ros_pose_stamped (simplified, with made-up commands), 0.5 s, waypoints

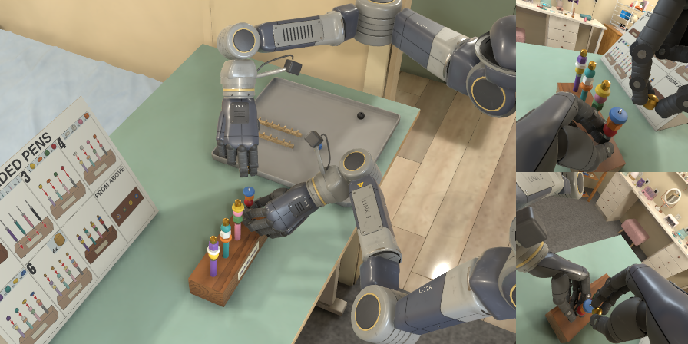R 528 -147 187, -1 0 -100, -12 99 1, 5, tips 15 37 124, 24 58 125, 7 56 125, -10 41 60, -21 40 55. L 522 -126 86, 74 -35 -58, -43 -90 0, 5, tips 15 -37 124, 21 -56 125, 4 -58 125, -12 -52 122, -27 -53 109. Base. Camera 393 808 1111, 9 -71 -70, -99 -12 0
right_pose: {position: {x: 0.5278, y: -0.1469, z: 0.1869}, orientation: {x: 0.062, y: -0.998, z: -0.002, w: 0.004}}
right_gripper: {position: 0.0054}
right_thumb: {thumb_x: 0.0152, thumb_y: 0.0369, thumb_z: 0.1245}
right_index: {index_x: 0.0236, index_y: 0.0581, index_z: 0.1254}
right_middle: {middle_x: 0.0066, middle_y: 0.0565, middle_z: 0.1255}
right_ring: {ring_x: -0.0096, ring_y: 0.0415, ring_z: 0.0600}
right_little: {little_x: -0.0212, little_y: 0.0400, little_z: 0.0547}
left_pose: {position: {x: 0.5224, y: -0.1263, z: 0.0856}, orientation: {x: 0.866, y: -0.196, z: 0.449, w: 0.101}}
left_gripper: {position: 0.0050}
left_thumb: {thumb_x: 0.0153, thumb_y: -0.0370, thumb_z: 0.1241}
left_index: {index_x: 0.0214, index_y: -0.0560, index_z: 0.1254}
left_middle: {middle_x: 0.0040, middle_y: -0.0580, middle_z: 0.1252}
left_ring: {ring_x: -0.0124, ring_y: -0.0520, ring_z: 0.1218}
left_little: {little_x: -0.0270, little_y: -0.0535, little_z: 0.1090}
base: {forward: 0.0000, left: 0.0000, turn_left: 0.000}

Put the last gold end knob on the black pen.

right_pose: {position: {x: 0.5283, y: -0.1310, z: 0.1867}, orientation: {x: 0.092, y: -0.996, z: -0.003, w: 0.000}}
right_gripper: {position: 0.0000}
right_thumb: {thumb_x: 0.0159, thumb_y: 0.0428, thumb_z: 0.1227}
right_index: {index_x: 0.0233, index_y: 0.0557, index_z: 0.1247}
right_middle: {middle_x: 0.0065, middle_y: 0.0548, middle_z: 0.1248}
right_ring: {ring_x: -0.0097, ring_y: 0.0417, ring_z: 0.0599}
right_little: {little_x: -0.0209, little_y: 0.0400, little_z: 0.0546}
left_pose: {position: {x: 0.5224, y: -0.1268, z: 0.0854}, orientation: {x: 0.866, y: -0.196, z: 0.449, w: 0.102}}
left_gripper: {position: 0.0000}
left_thumb: {thumb_x: 0.0163, thumb_y: -0.0540, thumb_z: 0.1170}
left_index: {index_x: 0.0204, index_y: -0.0456, index_z: 0.1214}
left_middle: {middle_x: 0.0046, middle_y: -0.0503, middle_z: 0.1220}
left_ring: {ring_x: -0.0124, ring_y: -0.0519, ring_z: 0.1218}
left_little: {little_x: -0.0277, little_y: -0.0532, little_z: 0.1094}
base: {forward: -0.0002, left: -0.0001, turn_left: 0.000}
